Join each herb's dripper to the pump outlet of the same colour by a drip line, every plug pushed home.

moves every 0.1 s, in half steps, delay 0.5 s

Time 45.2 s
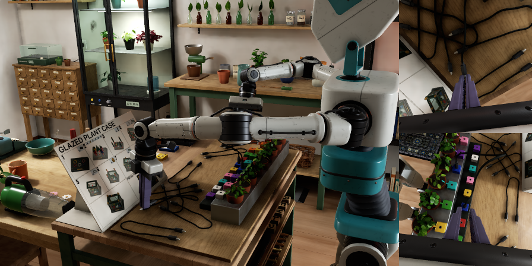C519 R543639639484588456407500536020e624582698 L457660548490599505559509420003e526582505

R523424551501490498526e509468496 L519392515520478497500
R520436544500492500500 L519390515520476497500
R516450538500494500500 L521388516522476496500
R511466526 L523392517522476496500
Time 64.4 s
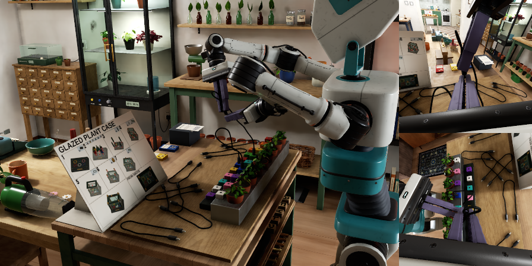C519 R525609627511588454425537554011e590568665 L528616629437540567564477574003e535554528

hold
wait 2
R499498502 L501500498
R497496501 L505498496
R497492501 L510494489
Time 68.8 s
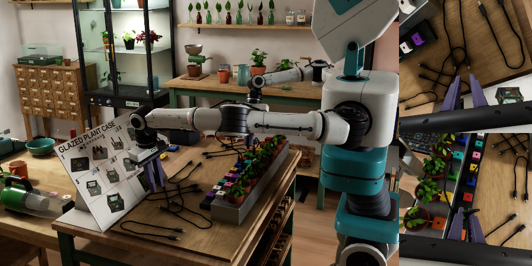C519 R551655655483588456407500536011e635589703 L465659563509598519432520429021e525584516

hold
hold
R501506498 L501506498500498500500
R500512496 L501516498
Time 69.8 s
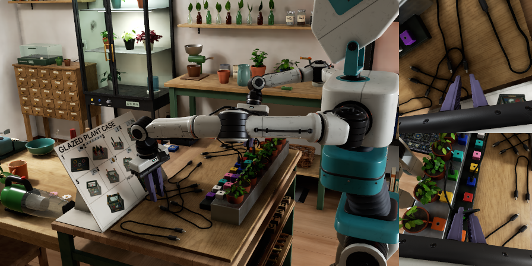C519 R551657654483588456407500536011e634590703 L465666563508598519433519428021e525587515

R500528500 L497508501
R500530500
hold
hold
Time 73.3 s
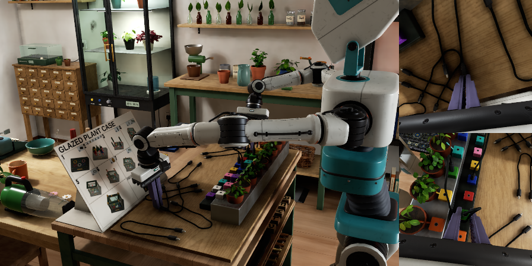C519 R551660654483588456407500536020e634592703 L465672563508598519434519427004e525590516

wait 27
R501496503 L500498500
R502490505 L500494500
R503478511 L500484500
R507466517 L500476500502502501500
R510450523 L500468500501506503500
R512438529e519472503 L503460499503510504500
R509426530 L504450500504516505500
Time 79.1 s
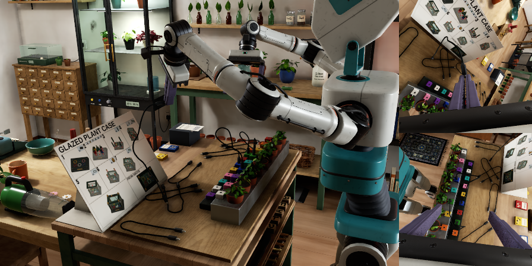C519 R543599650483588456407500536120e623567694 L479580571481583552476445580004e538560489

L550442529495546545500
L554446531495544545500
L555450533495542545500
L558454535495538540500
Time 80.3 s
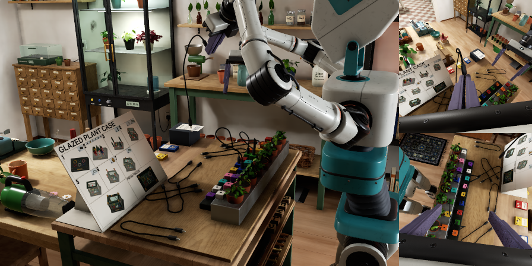C519 R543599650483588456407500536120e623567694 L515546592468565569585489551004e544550488

L553502528
R500500500 L542502522
L531502519
L520502513
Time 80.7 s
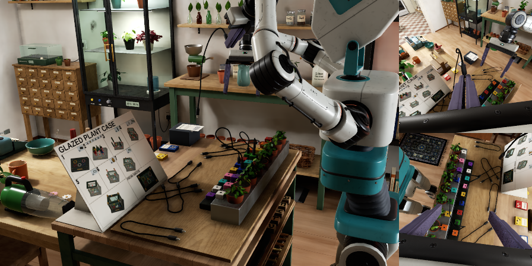C519 R543599650483588456407500536120e623567694 L531544601467563570590499543004e546545492

L514500507
hold
hold
hold
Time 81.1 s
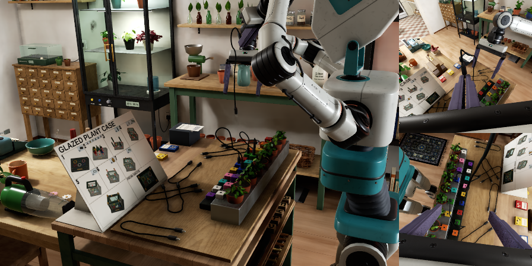C519 R543599650483588456407500536120e623567694 L541544606467563571591500542004e547541496

hold
hold
hold
hold
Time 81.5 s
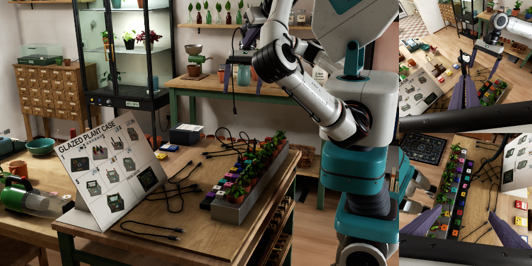C519 R543599650483588456407500536120e623567694 L543544607467563571591500542004e548540497

hold
hold
hold
hold
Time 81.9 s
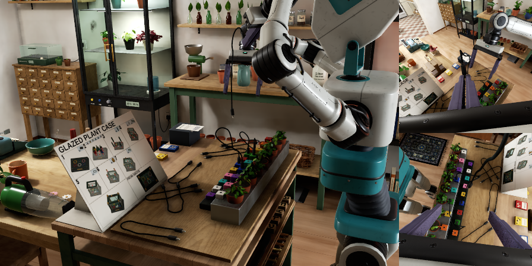C519 R543599650483588456407500536120e623567694 L542544607467563571591500542004e548540497

hold
hold
hold
hold
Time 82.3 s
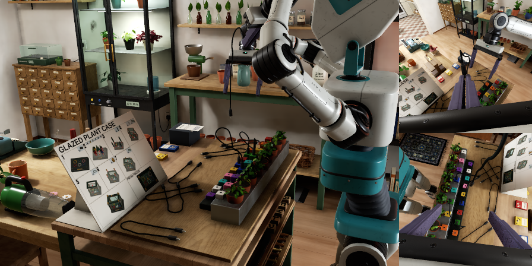C519 R543599650483588456407500536120e623567694 L542545607467563571591500542004e548540497

hold
hold
hold
hold
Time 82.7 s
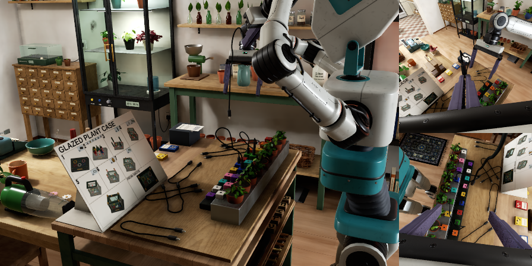C519 R543599650483588456407500536120e623567694 L542544607467563571591500542004e548540497

hold
hold
hold
hold
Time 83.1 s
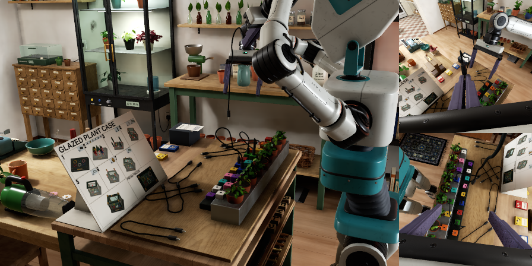C519 R543599650483588456407500536120e623567694 L542544607467563571591500542004e548540497

hold
hold
hold
hold
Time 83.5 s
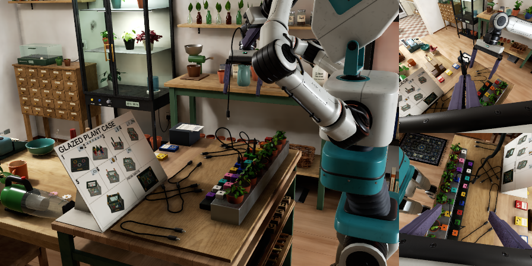C519 R543599650483588456407500536120e623567694 L542544607467563571591500542004e548540497

hold
hold
hold
hold
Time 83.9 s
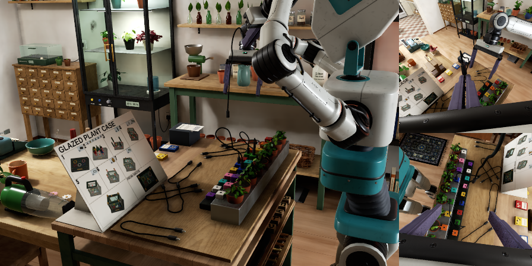C519 R543599650483588456407500536120e623567694 L542544607467563571591500542004e548540497

R493508492498500499460
R483516480496500500460
R472528463493500501460
R464536449491500500500
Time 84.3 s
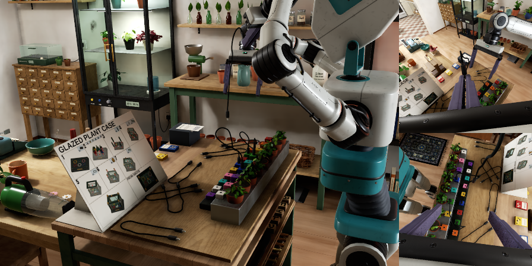C519 R543599650483588456407500536120e623567694 L542545607467563571591500542004e548540497

R461536441491500500500e464512483
R462530439493500501460e463508480 L500500500
R467522442496502500460e467506480
R474512446497502501460e470500480
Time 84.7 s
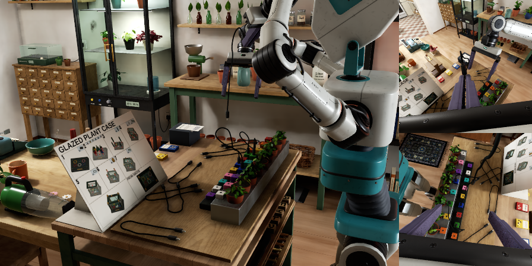C519 R539603646483587454407501536120e620569694 L542544607467563571591500542004e548540497

R482506452500500500460e476496481
R487500461500500500500
R489498474500500500470
R494500486
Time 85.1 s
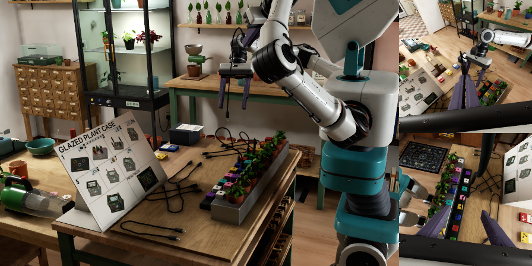C519 R531610632484585449407504536080e611571689 L542544607467563571591500542004e548540497

R497500494
hold
hold
R502500501499500502466
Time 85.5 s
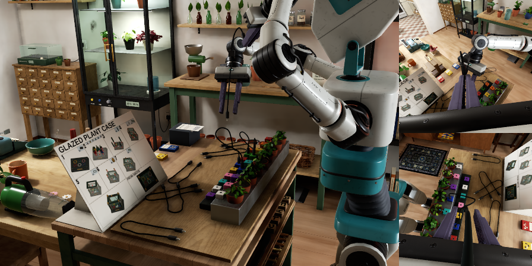C519 R528610624484585449407504536034e606570685 L542544607467563571591500542004e548540497

hold
R500500500
hold
hold
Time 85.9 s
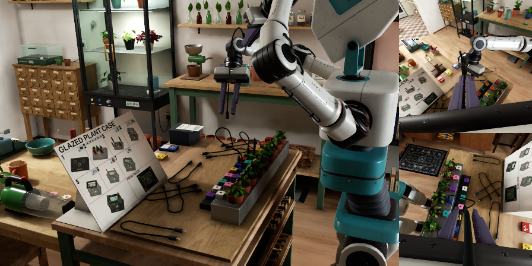C519 R527610623484585449407504536034e606570685 L542545607467563571591500542004e548540497

hold
R500500500500500500511
hold
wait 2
R500500500498500499500
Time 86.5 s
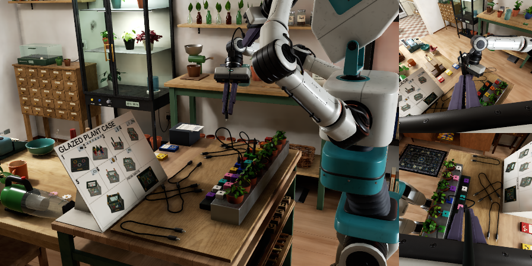C519 R527610623483584449407503536012e606570685 L542545607467563571591500542004e548540497

R500500500495500502500
R500500500488502505500
R502498501481502506500
R500498500477500508500
R500500500480500508500
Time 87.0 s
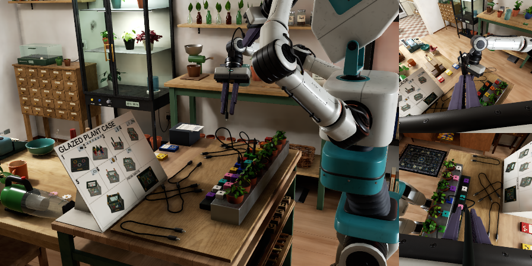C519 R527610623484584449407504536023e606571685 L542545607467563571591500542004e548540497

R500500500486500504500
hold
R501500498499500502500
hold
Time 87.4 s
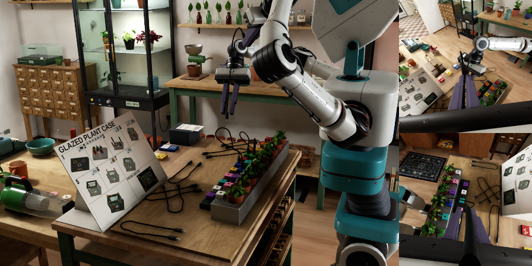C519 R527610623480578440407504536023e610576690 L543544607467563571591500542004e548540497

hold
hold
R499500502500500500477
hold
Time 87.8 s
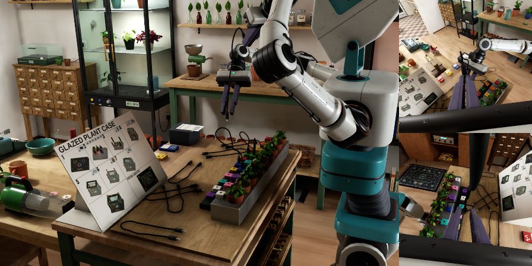C519 R527610623478572434407504536023e612579692 L542545607467563571591500542004e548540497

R500500500
hold
hold
hold
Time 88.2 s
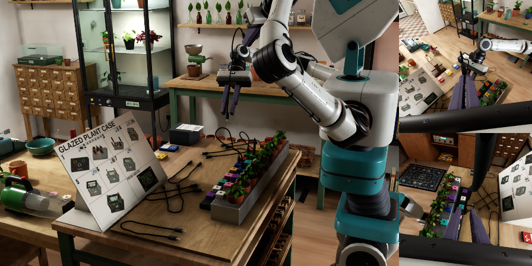C519 R527610623477571434407504536023e612579692 L542545607467563571591500542004e548540497

hold
hold
R502510501 L498508499500498500500
R504524505e506506506 L493518496499494502500
R507542513503500499500e513510509 L487534495499488502500
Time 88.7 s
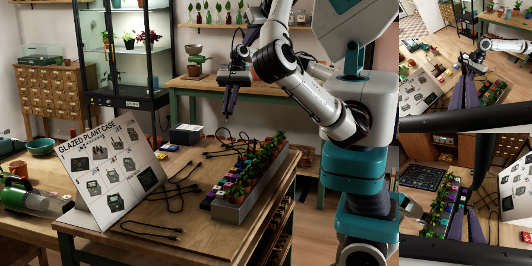C519 R527610623477571434407504536012e612579692 L542545607467563571591500542004e548540497

R511558517504500500500e514518512 L482548495499484502500e505502487
R510574515506500501500e516524513 L474564493500478504500
R510580512507500499500 L468578488500474504500
R508584506507500499500 L466586487500472504500
R504584502506500501500 L464590488500470504500
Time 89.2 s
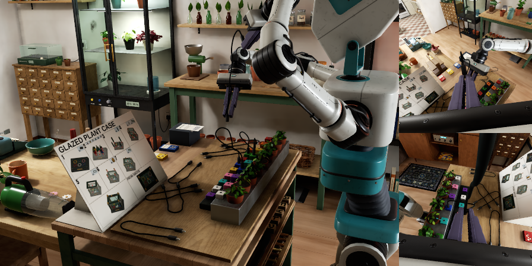C519 R528615624477572434407503536012e613581693 L541549606463563569589501547004e548541496

R503582499506500501500 L464592488502468505500
R503576495504500500500e496520500 L466590487501468507500
R506562485503500499500 L467586485501470507500e493494535
R509546480 L469580486503472506500e487494541
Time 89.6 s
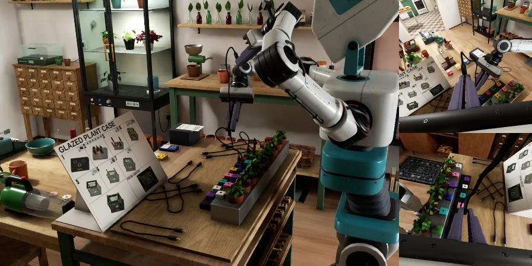C519 R530633627477575438407502536012e616587695 L534565604449561561578503562004e547542493

R513530475 L474568489503478506500e485500542
R514518473 L480554491502482505500e488504539
R509508478502500501500 L488536493501488503500e491504529
R506504485 L493522496502492501500e495502518
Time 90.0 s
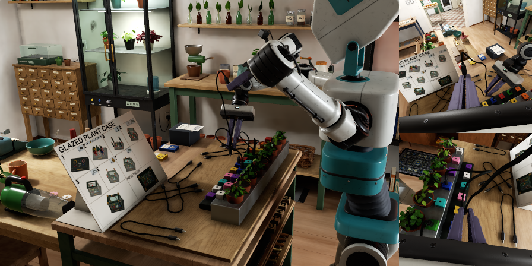C519 R531649625477577440407500536012e615592695 L526585601433557547561506579004e546542499

R502502492 L496510498500496500500
L498504499
R501500498
hold
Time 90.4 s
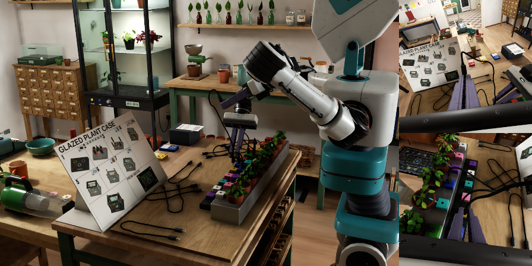C519 R534654620477577441407500536012e615593695 L522598600425554538549507587004e543542507

hold
hold
hold
hold
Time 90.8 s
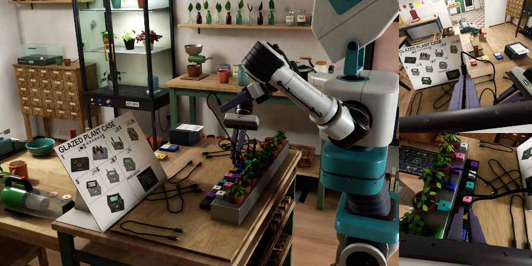C519 R534654619477578441407500536012e615593694 L521599599424554537548507588004e543542508

hold
hold
hold
hold
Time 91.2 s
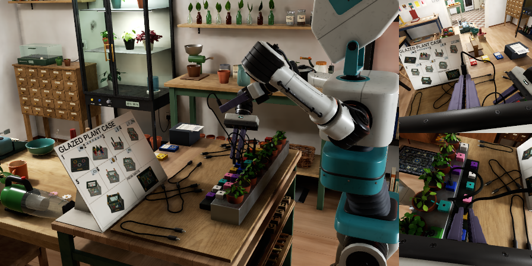C519 R534654619477578441407500536012e615593694 L521599599424554537548507588004e542543508

R499504497
R500510496
R499514497
R499514497
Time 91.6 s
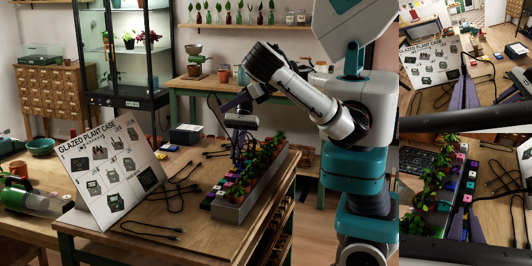C519 R534654619477578441407500536012e615593694 L521599599424554537548507588004e543543508

R500512500
R500512500
hold
hold
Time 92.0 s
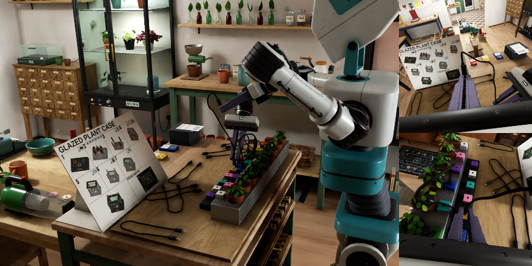C519 R534656618477578441407500536012e614594694 L521599599424554537548507588004e543543508

hold
R500516500
R501524498
R501524498
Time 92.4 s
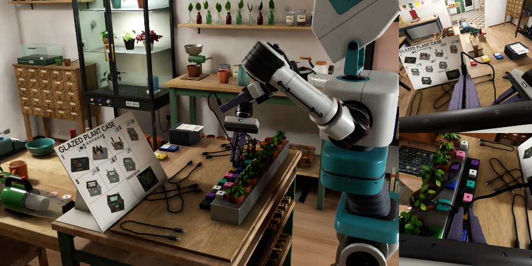C519 R534657618477577441407499536012e615595694 L521599599424554537548507588004e543542508

R502526501
R502530501
R502532501
R503532504
R503530504
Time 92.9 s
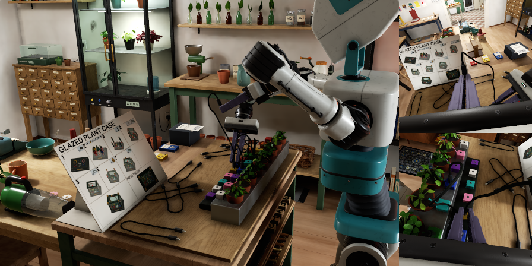C519 R534658618476577440407499536012e615596694 L522599599424554537548507588004e542542508

R503524504
R503518504
R503516504
hold
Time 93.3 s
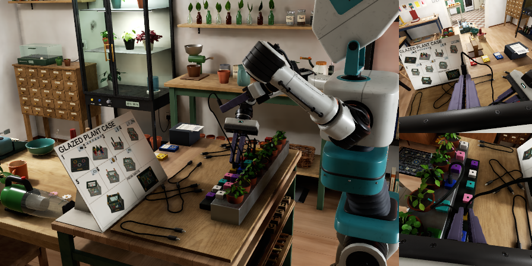C519 R533658618476576439407499536012e615597694 L522599599424554537548507588004e542542508

hold
R504508502
R502502501502500496500
R502502501496500498500
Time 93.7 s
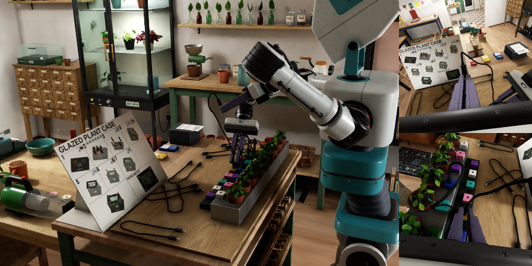C519 R533658618476576440407499536012e615596694 L521599599424554537548507588004e542543508

R504502502492500503500
R504502502488500505500
R504504502486500504500
R502514501
R502524501
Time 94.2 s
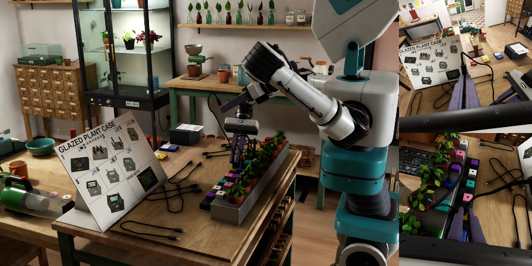C519 R533658618477577440407500536012e615597694 L521599599424554537548507588004e543543508

R502530501
R503532504
R503534504
R503528504
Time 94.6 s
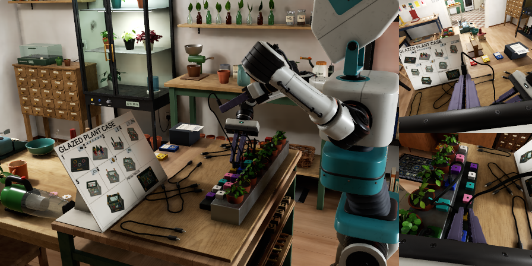C519 R534658618474570434407500536012e618601696 L521599599424554537548507588004e543542508

R503518504
R504512505
R504510505
hold
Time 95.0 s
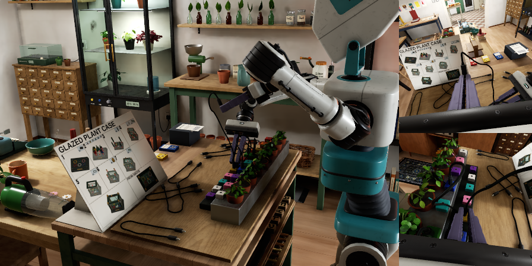C519 R533659618473569432407499536012e618602696 L522599599424554537548507588004e542542508

hold
R503504504
R503500504
hold
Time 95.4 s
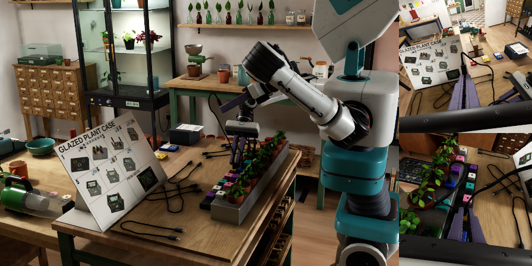C519 R533659618473569433407500536012e618602696 L521599599424554537548507588004e543543508

hold
hold
R503500504500498500510
R503500504500498500509
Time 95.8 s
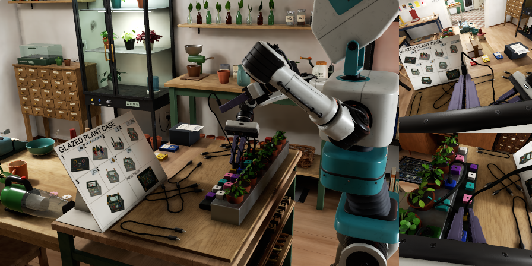C519 R534659618474570434407500536012e618602696 L521599599424554537548507588004e543543508

hold
hold
hold
hold
R501498503
